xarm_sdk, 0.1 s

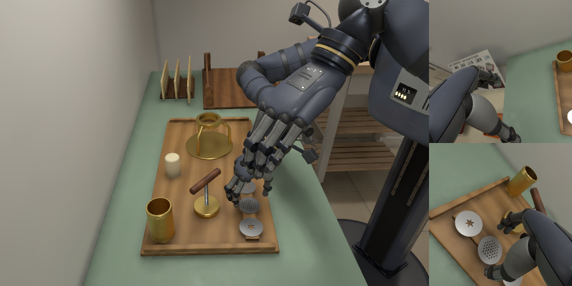R 527 -103 59, 0 0 -100, 98 -19 0, 69, tips 15 5 124, 24 89 125, 6 89 125, -10 40 66, -22 39 60. L 608 57 341, 0 0 -100, -100 0 0, 96, tips 15 12 123, 21 -106 124, 4 -106 125, -13 -107 122, -28 -104 102. Base. Camera 881 333 622, -41 -71 -58, -86 51 -1
right.set_servo_cartesian([527.1, -103.5, 59.1, 179.8, 0.2, 79.2])
right.set_gripper_position(608)
right.move_thumb(15.0, 5.2, 124.4)
right.move_index(23.8, 88.8, 125.3)
right.move_middle(6.1, 88.9, 125.2)
right.move_ring(-9.8, 40.2, 66.5)
right.move_little(-21.6, 38.9, 59.8)
left.set_servo_cartesian([608.3, 57.0, 340.7, 180.0, 0.0, -90.0])
left.set_gripper_position(850)
left.move_thumb(15.1, 12.0, 123.1)
left.move_index(21.1, -105.7, 124.2)
left.move_middle(4.0, -106.2, 125.3)
left.move_ring(-12.5, -106.9, 121.5)
left.move_little(-28.1, -104.4, 102.2)
base.move(0.0, 0.0, 0.0)

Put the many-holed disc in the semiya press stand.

right.set_servo_cartesian([527.2, -103.5, 57.9, 179.9, 0.1, 79.2])
right.set_gripper_position(609)
right.move_thumb(15.2, 4.8, 124.3)
right.move_index(23.8, 89.0, 125.2)
right.move_middle(6.1, 89.5, 125.4)
right.move_ring(-9.9, 41.0, 66.1)
right.move_little(-20.5, 38.6, 59.3)
left.set_servo_cartesian([608.1, 56.7, 340.8, 180.0, 0.0, -90.0])
